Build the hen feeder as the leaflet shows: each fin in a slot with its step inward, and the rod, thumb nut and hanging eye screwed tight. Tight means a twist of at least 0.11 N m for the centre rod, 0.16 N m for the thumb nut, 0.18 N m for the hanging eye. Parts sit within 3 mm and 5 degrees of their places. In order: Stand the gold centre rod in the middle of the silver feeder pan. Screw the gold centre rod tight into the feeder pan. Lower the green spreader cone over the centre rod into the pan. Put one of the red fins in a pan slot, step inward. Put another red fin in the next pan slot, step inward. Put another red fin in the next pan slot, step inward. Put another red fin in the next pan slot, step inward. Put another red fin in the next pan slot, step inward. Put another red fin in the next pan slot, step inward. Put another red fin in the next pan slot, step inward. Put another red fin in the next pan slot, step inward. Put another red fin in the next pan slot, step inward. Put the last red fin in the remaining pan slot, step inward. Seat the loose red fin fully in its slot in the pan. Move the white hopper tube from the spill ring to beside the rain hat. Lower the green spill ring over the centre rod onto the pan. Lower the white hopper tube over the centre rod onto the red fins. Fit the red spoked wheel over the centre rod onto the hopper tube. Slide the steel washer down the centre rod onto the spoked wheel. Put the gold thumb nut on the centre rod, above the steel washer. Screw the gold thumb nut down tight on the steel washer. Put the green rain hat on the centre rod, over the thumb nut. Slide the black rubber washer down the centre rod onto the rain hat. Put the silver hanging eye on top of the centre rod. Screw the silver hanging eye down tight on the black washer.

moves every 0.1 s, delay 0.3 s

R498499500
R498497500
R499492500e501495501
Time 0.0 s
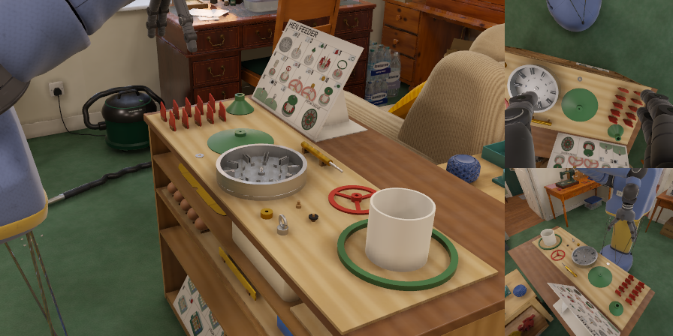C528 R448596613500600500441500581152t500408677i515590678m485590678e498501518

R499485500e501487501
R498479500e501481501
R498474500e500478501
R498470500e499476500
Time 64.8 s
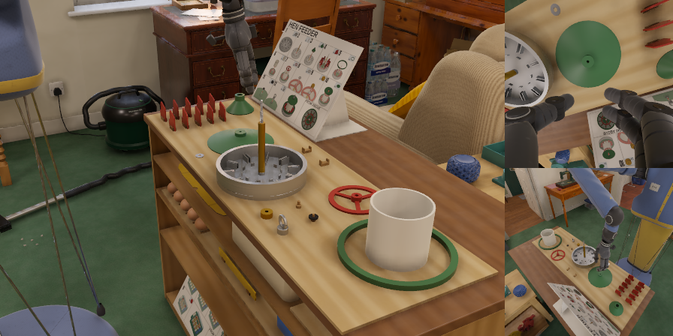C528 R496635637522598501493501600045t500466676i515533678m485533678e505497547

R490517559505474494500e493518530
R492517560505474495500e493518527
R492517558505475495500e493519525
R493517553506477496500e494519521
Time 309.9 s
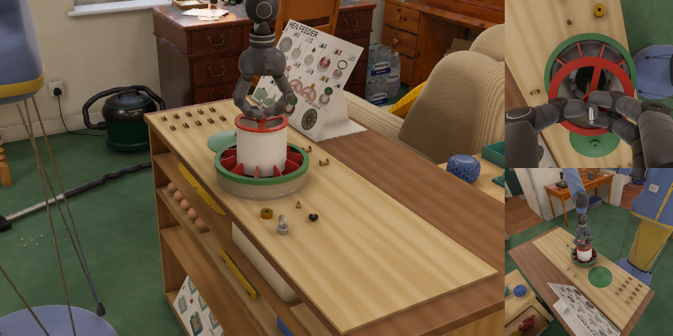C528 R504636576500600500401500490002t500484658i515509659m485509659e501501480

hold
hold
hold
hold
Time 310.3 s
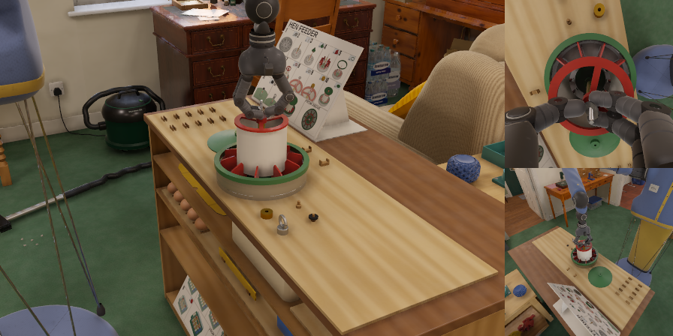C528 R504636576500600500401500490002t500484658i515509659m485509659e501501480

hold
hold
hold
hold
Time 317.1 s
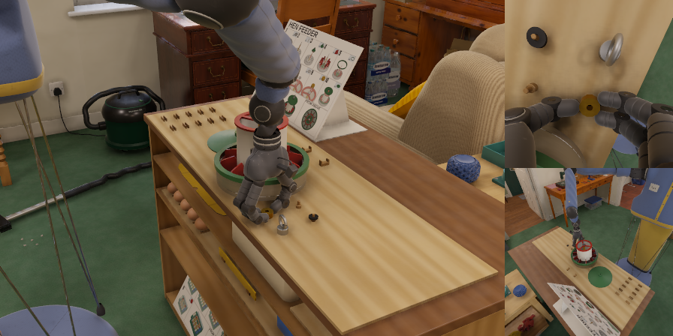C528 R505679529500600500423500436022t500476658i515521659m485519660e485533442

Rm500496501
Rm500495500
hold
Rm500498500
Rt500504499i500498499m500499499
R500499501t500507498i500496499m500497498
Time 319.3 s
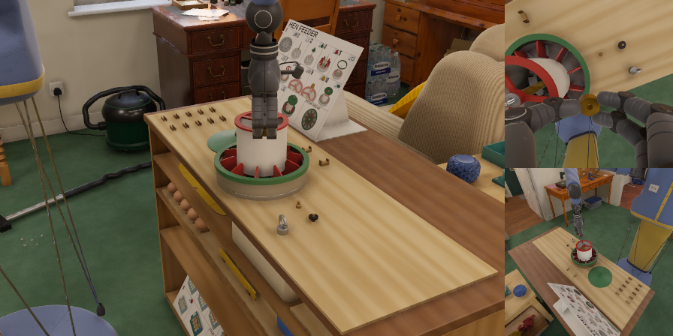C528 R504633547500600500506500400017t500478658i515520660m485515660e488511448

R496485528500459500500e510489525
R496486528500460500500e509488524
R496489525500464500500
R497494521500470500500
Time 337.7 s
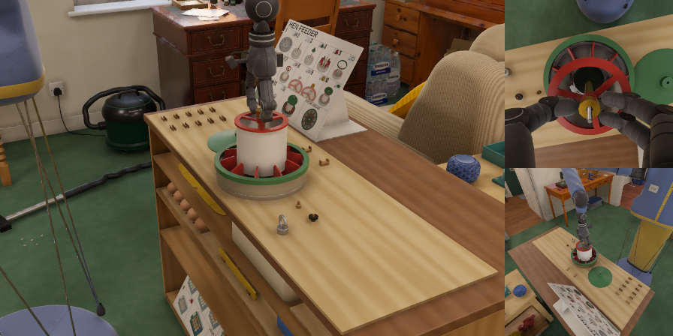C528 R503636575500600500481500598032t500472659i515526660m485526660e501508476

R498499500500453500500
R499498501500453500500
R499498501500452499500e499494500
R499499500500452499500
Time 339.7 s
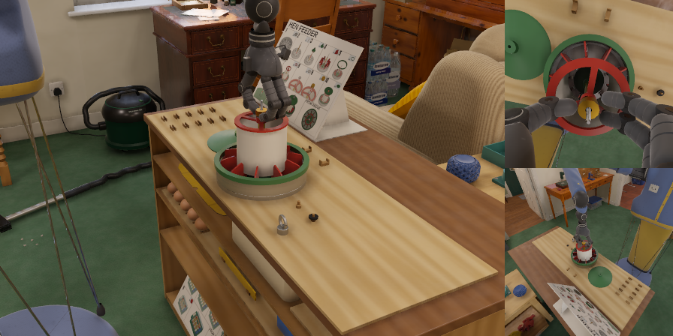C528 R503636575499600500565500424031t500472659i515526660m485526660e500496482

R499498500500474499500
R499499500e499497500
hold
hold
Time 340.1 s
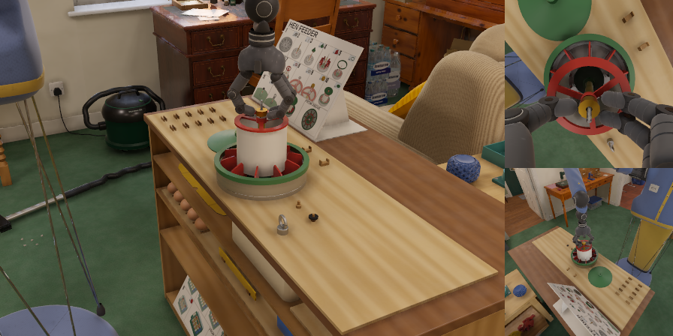C528 R503636575500600500599500485031t500472659i515526660m485526660e500492484

Rt500504500i500495500m500495500e501508495
R498498501500501500500e502514492
R498498501500502500500t500504500i500495500m500495500e502514492
R499498500500502500500t500498500i500495500m500495500e501512493
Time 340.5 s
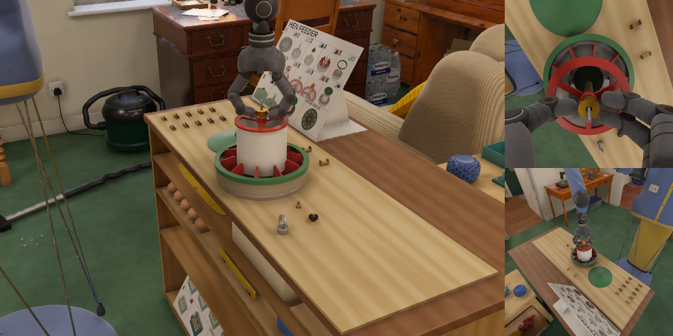C528 R503636575500600500600500492031t500472659i515526660m485526660e500491485

R499499501500502500500i500495500m500495500
R499499501500503500500i500495500m500495500
R499498501500506500500i500500499m500495500
R498498501500513500500t500504499i500498499m500498499
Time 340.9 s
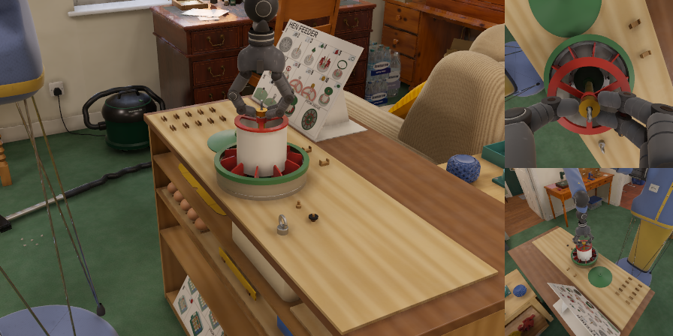C528 R503635575500600500600500490023t500475659i515521660m485521660e500495482

R498499500500528500500t500509497i500495497m500495497
R498499500500541500500t500513494i500491496m500492495
R498499501500547500500m500491495e501509497
R499498501500548500500t500512495i500490496m500490496
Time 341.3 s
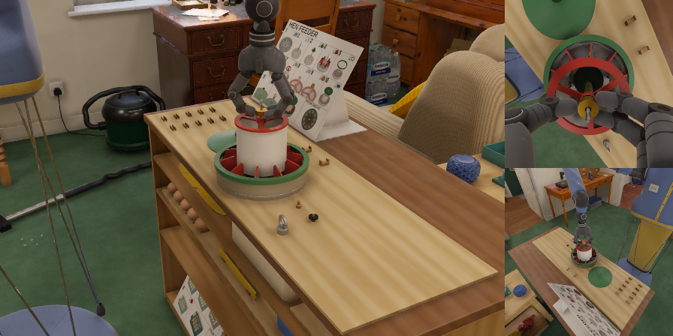C528 R503635575500600500599500483022t500473659i515518660m485517661e500496481

R499498501500549500500
R499498500500549500500m500491496e500510496
R499498500500548500500
R499498500500548500500e500509497
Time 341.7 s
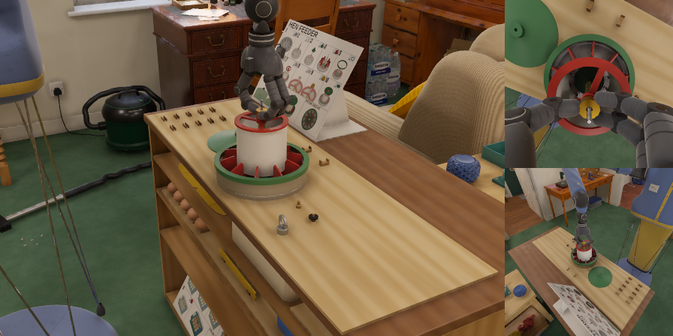C528 R503636575500600500566500425015t500478658i515516659m485515659e501500480

R499499500500549500500
R499499500500549500500e500508496
R499498500500549501500
R498499500500548501500e500509497
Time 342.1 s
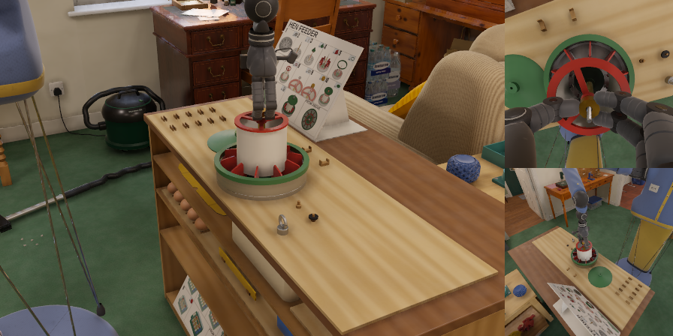C528 R503636575500600500501500400015t500478658i515516659m485515660e501503478

R498499500500549500500
R499498500500548500500e499507495
R498499500500548500500
R498499500500547500500e500501500
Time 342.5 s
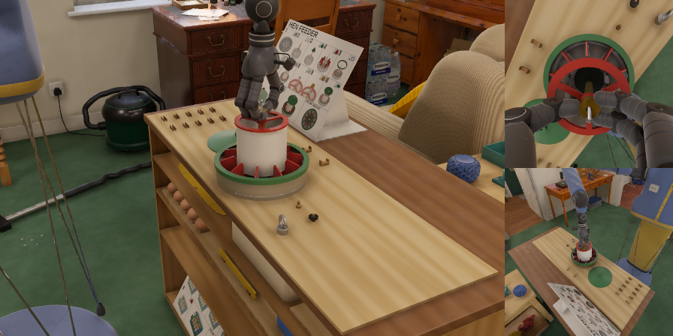C528 R503636575499600500435500424015t500478658i515515659m485515660e501506477

R498499500500548500500e500498500
R498499500500548501500
R498498500500548501500
R498499500500549500500e500508496
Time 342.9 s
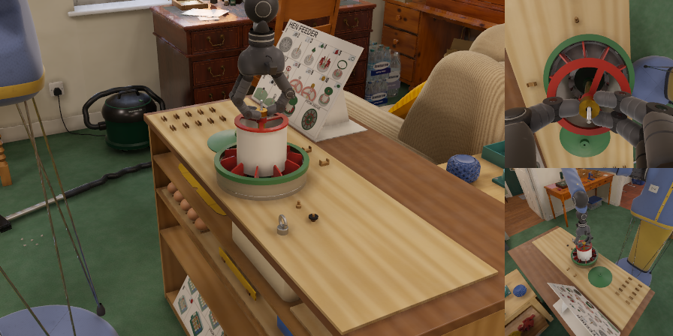C528 R503636575500600500401500484015t500478658i515515659m485515660e501508477

R498499501500549500500
R498498501500549500500e500507497
R498499500500549500500
R498499501500548500500e500507497
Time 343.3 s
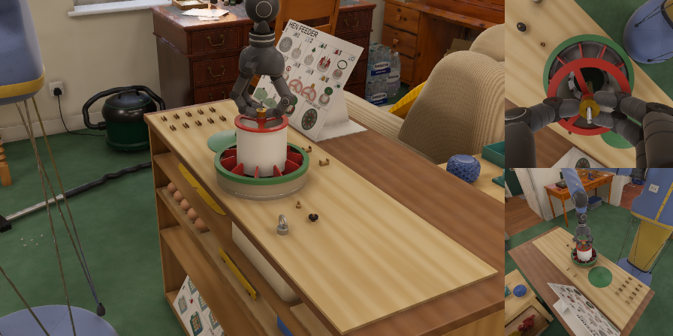C528 R503636575500600500415500552015t500478658i515516659m485515660e501509476

R498498501500549500500
R498499501500548500500e499506495
R498499501500548500500
R498498501500548500500
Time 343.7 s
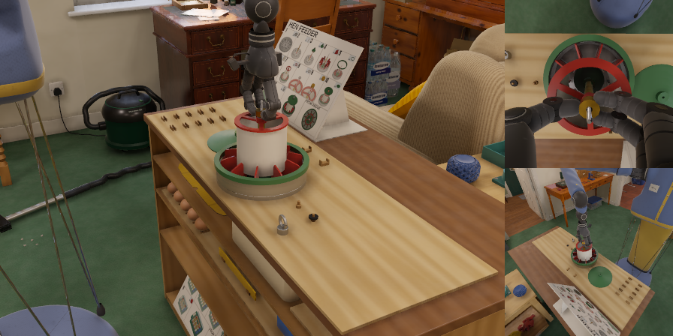C528 R503636575500600500470500595015t500478658i515516660m485515660e501512475

R499499501500549500500t500511494i500490495m500492497e500507496
R499499501500549500500
R498498501500548500500e500505498
R498499501500548500500
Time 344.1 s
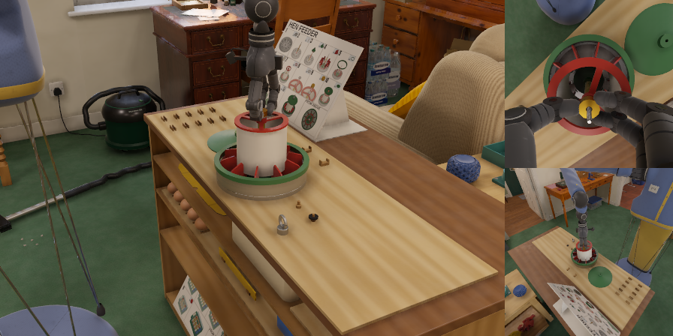C528 R503636575500600500540500592015t500478658i515516660m485515660e501515474

R499499501500535500500
R499498501500515500500
hold
R499498501500500500500
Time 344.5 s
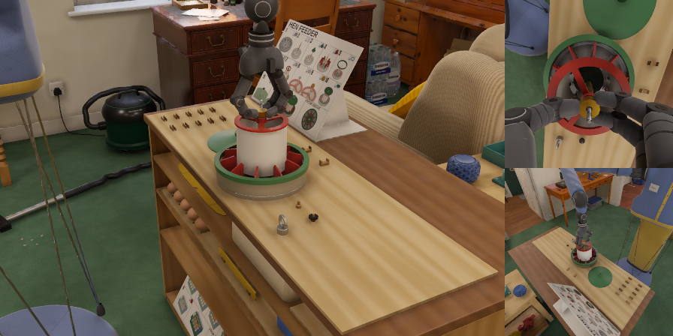C528 R503636575500600500590500544015t500478658i515515660m485515660e501517474

Rt500510495i500491495m500493497
R499499501500499500500t500505498i500496498m500497499e499496498
R499499501500498500500t500499500i500501500m500501500e499491500
R499498501500496500500t500498500i500502500m500502500e499490501
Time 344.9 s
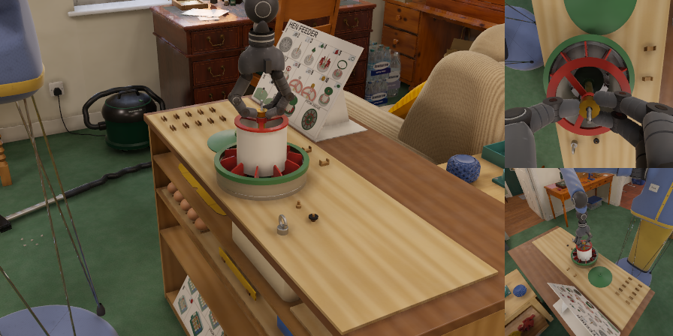C528 R503636575500600500595500531015t500478658i515515659m485515660e501518474

R499498501500493500500t500497500i500503500m500503500e500490503
R498499501500480500500t500497500i500504500m500504500
R498499500500464500500t500494501i500509500m500510500e499494500
R498499500500454499500t500494501i500507500m500510499
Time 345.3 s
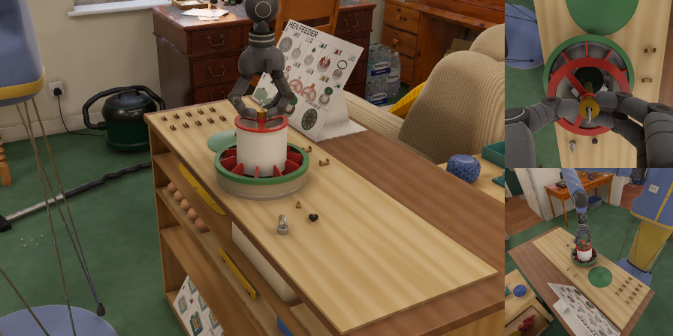C528 R503636575500600500594500534019t500475658i515517660m485517660e501514474

R499497500500452499500t500499500m500507500e499494500
R499498500500452500500t500502499m500502500
R499499501500452500500m500499500e500494502
R499499501500452499500
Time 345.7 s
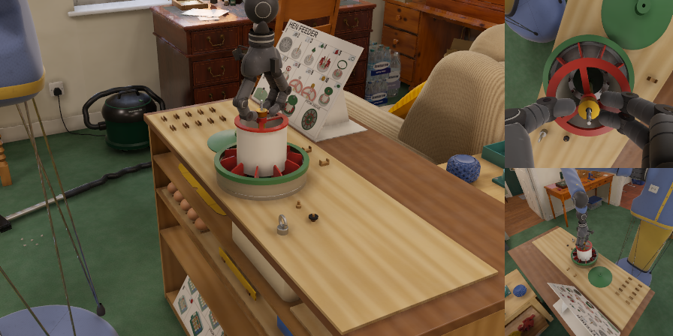C528 R503636575500600501564500577034t500469659i515525660m485526660e501511475

R499498501500451499500
R498499500500451500500
R498498500500452500500
R499498500500453499500
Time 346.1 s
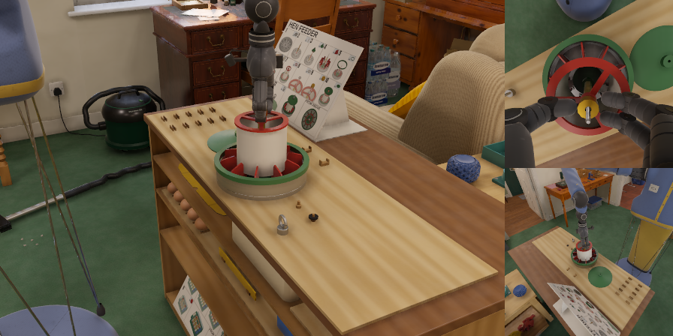C528 R503636576500600501507499600032t500472658i515526660m485527660e501508476

R499499500500453499500
R498499500500452499500e500497503
R498499500500450499500
R499498501500450499500e499492503
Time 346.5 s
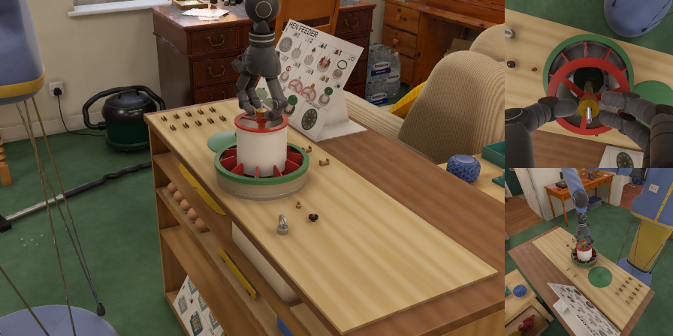C528 R503636575500600501434499575032t500472658i515526660m485526660e501507476

R499499501500450500500
R499498501500450500500
R498498500500450499500e499493502
R498498500500449499500
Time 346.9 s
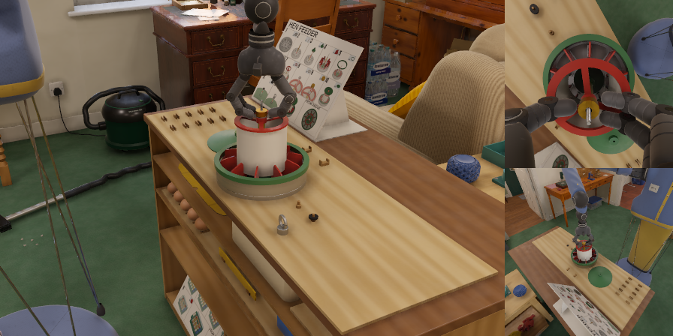C528 R503636575500600501402500521032t500472658i515526660m485526660e501505477

R499498501500450499500
R499499500500450500500e500495503
R499499500500450500500
R499498501500449499500
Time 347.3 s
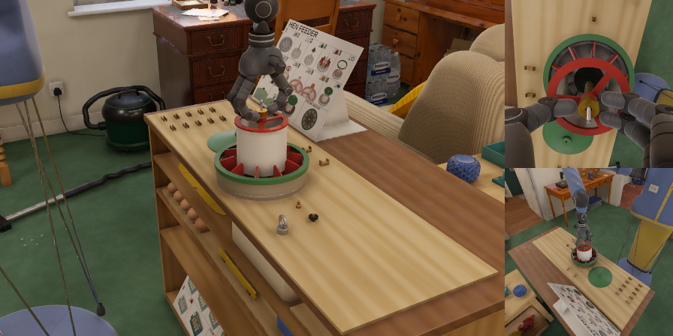C528 R503636575500600501419500441032t500472658i515526660m485526660e501501479

R498499500500450499500e499493503
R498498500500450500500
R498498501500450500500
R499498501500450499500e499493503
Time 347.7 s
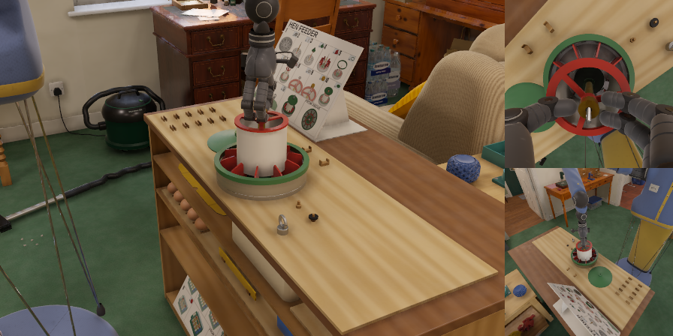C528 R503636575500600500479500402032t500472658i515526660m485526660e501499480

R499498500500449499500
R498498500500449500500e499492504
R498499500500450500500
R499499501500450500500e499491504
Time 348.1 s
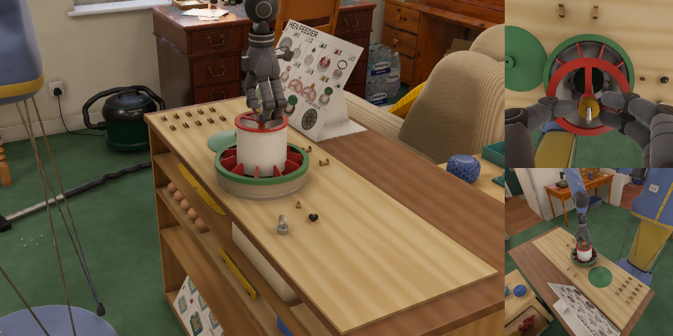C528 R503636575500600500550500413032t500472658i515526660m485526660e500495483

R498499501500451500500
R499498501500465500500
R499498500500484500500
hold
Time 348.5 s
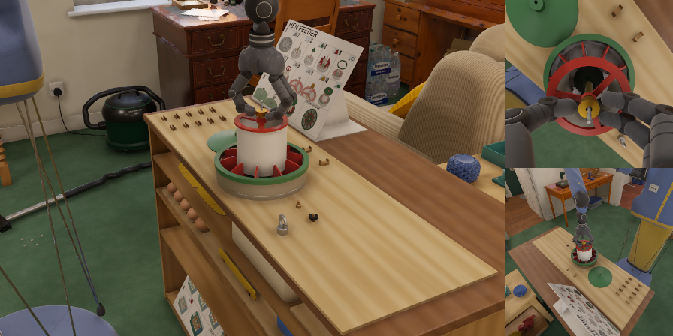C528 R503636575500600500592500462032t500472658i515526660m485526660e500491485

hold
Rt500501500i500499500m500499500
R499499501500502499500t500504500i500495500m500495500e501509494
Re502515491
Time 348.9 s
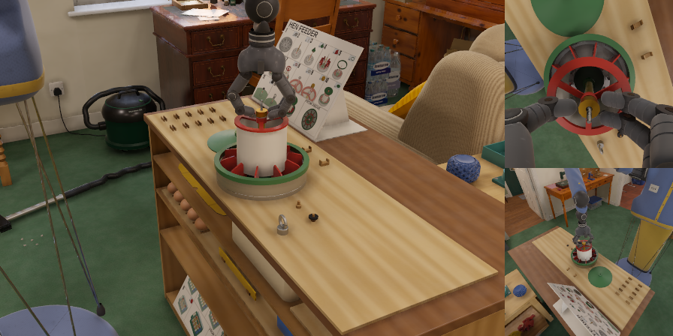C528 R503636575499600500600501493032t500472658i515526660m485526660e500489486

R499499499500502500500t500504500i500495500m500495500e502516490
Rt500498500i500495500m500495500
R499499500500503500500t500498500i500495500m500495500
R499499501500507500500i500495500m500495500
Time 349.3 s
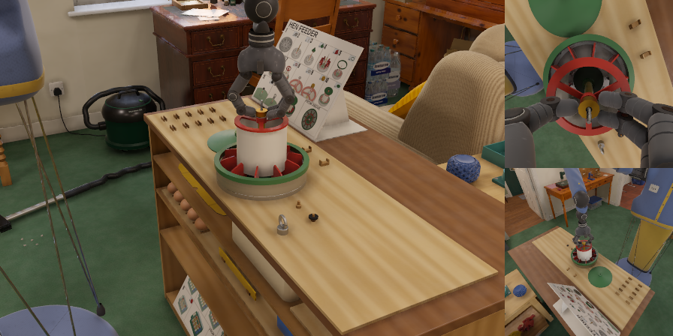C528 R503636575500600500600500491025t500475658i515522660m485522660e500492484

R498498501500513500500i500501500m500495500
R498498500500527500500m500495500
R498499500500541500500t500506498i500497498m500497498
R498499501500548500500t500511496i500492497m500494496e501510496
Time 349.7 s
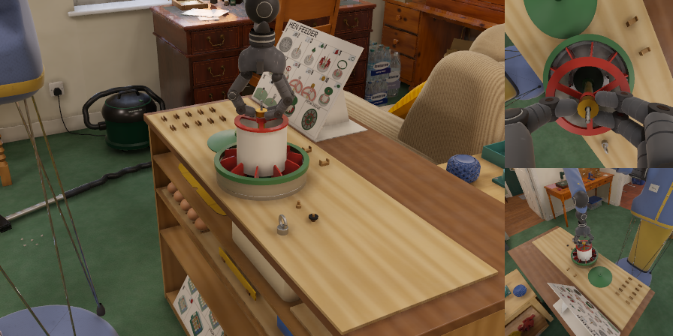C528 R503636575500600500599500483022t500473659i515517660m485517660e500494483

R499499501500548500500t500513494i500489495m500493495
R499498501500548500500t500511495i500491496m500493496e500508497
R499498501500549500500t500512495i500490496m500491496
R499498501500549500500
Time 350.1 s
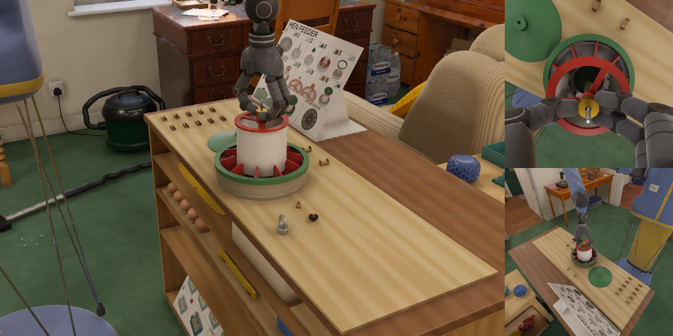C528 R503636575500600500573501431016t500477658i515516659m485514659e500497481

R500498500500549500500e500508495
R500498500500549501500
R500498500500549501500
R500499500500548500500e500508495
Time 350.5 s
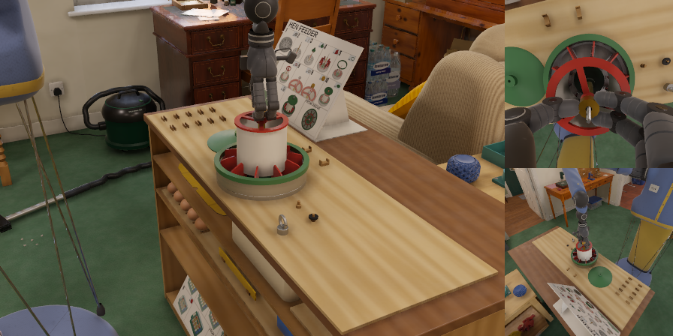C528 R503636575500600501510501400015t500478658i515516659m485514659e501501479

R500499500499548500500
R499498500500549501500
R500499500500549501500e500509494
R499499499500548500500
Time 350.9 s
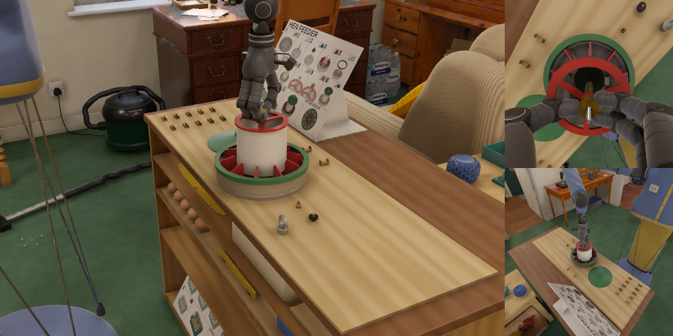C528 R503636575500600501450500414015t500478658i515516659m485514659e501504478

R499498499500548500500
R499499499500548500500e499507494
R499499499500548500500e499499499
R499499499500547500500
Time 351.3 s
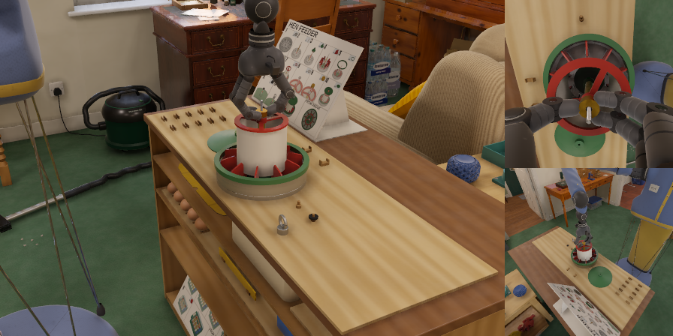C528 R503636575500600500403500476015t500478658i515516660m485514660e501506477

R499499499500548501500e500505498
R499499499500548501500
R498499499500549500500e500507497
R498499499500549500500
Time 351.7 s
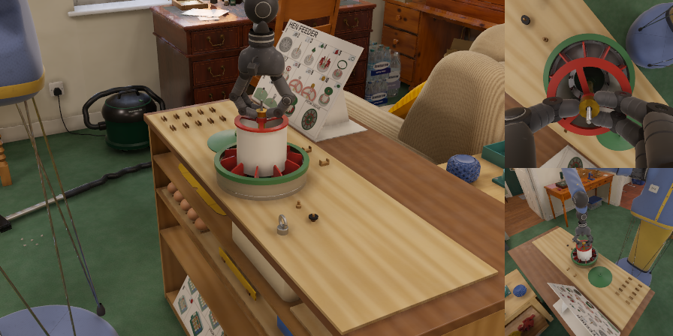C528 R503636575500600500410500544015t500478658i515516660m485514660e501508477

R498499500500549500500e500507497
R498499500500549500500
R498499500500548500500e499506495
R498499500500549500500
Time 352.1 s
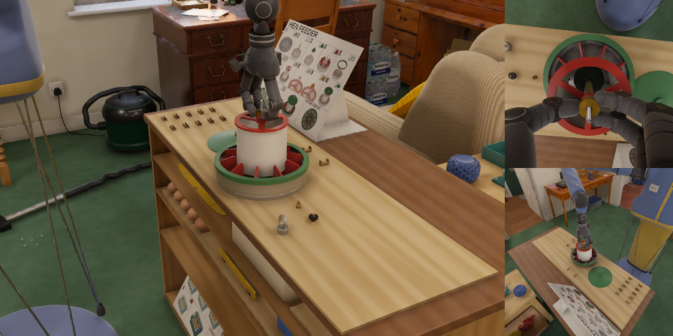C528 R503636575500600500461500592015t500478658i515516660m485514660e501510476

R498499500500549500500
R498499500500549500500e500507496
R498499500500548500500
R498499501500549500500
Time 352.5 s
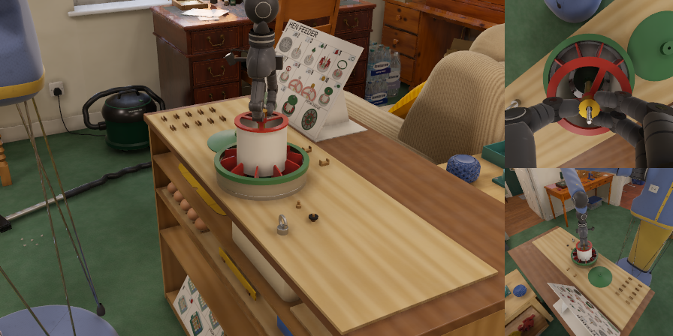C528 R503636575500600500532500595015t500478658i515516660m485514660e501512475

R498499501500549500500e500507497
R499499501500535500500
R499499501500515500500i500489494m500492496
hold
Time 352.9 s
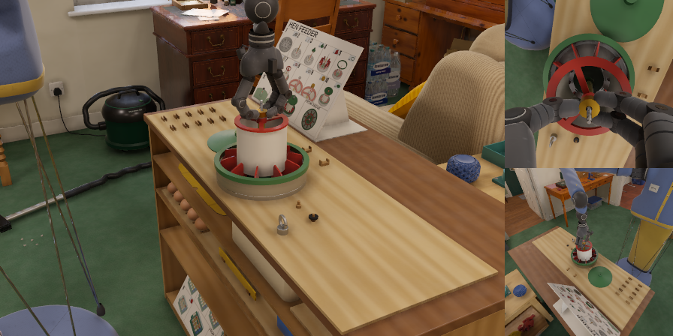C528 R503636575500600500586500552015t500478658i515516660m485514660e501515474

R499498501500500500500
hold
Rt500510495i500490495m500493497
Rt500505498i500496498m500497499
R499499501500499500500t500499500i500500501m500501500
R499499501500496500500t500498500i500502500m500502500
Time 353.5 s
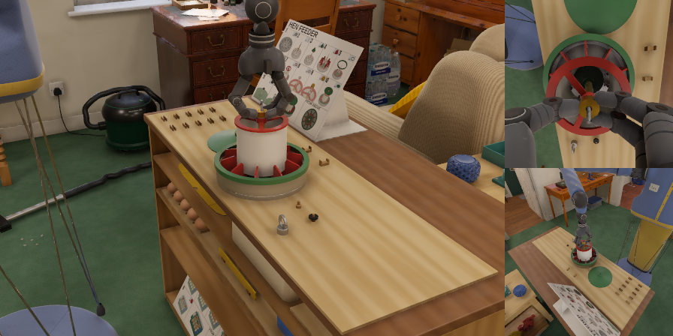C528 R503636575500600500595500531015t500478658i515516659m485514659e501516474

R498499501500493500500t500498500i500503500m500503500
R498499500500481500500t500497500i500504500m500504500
R498499500500465500500t500493501i500509500m500511500e499496499
R499498500500454499500t500495500i500507500m500511500
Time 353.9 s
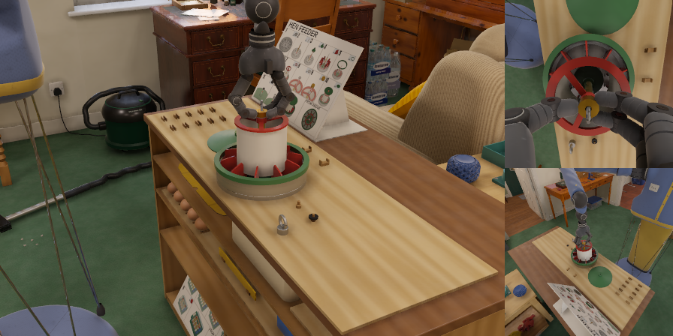C528 R503636575500600500594500533018t500476658i515517660m485515660e501516474

R498498501500451499500t500499500m500507500
R499498501500452500500t500502500m500502500e500495501
R499499500500452500500
R499498500500452499500m500499500
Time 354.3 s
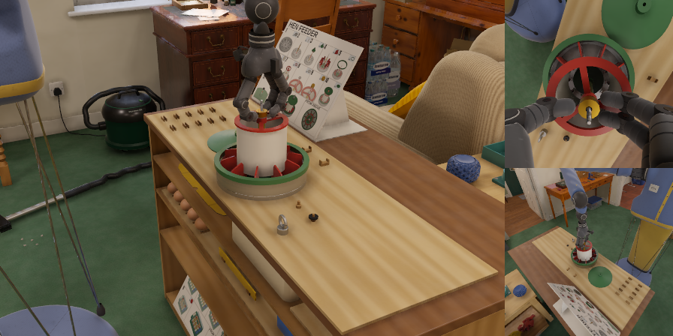C528 R503636575500600500564500577033t500470659i515525660m485526660e501514474

R498499500500452499500t500501500e499495501
R498498501500452500500
R499498501499452500500
R499498501500452499500e499495500
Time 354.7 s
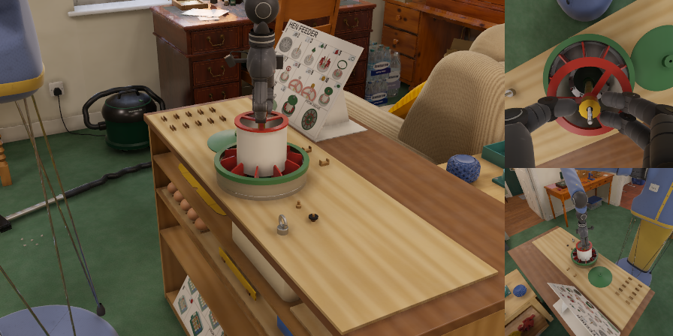C528 R503636575500600501498499600032t500472659i515526660m485526660e501512475

R499499500500452499500
R498499500500452500500e499493500
R499498500500452500500
R499499500500451499500
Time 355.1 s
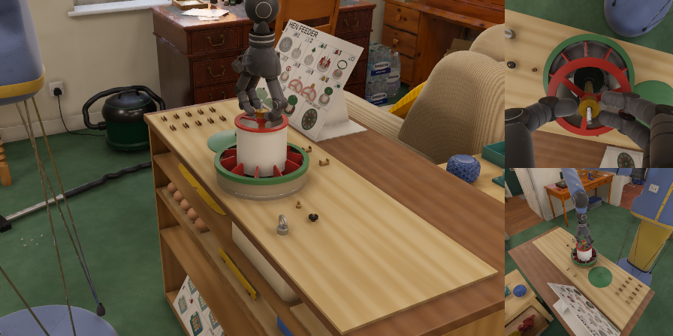C528 R503636575500600501434500575031t500472659i515526660m485526660e501509476

R499499501500452499500e500495502
R498498501500452500500
R498498501500452500500
R498499500500451499500e499494502
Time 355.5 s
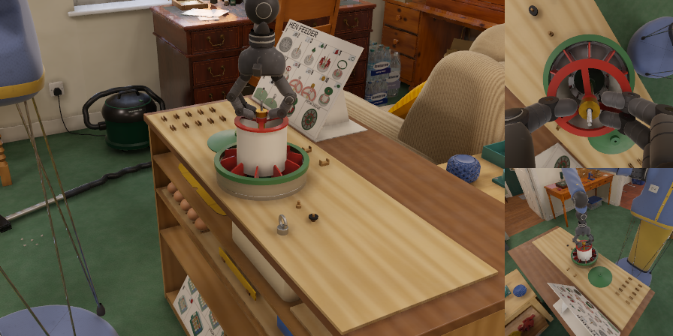C528 R503636575500600501401500513031t500472659i515526660m485526660e501507477

R499499500500452499500
R499498501500453500500
R499498501500453500500e500494502
R499498500500465499500
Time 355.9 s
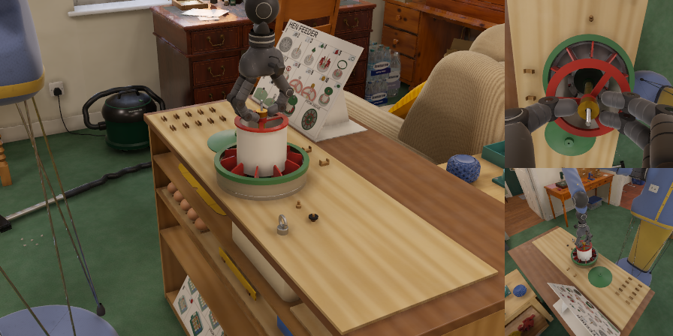C528 R503636575500600500416500446031t500472659i515526660m485526660e501504478

R498499500500484499500
hold
hold
R499498501500501500500t500501500i500498500m500499500
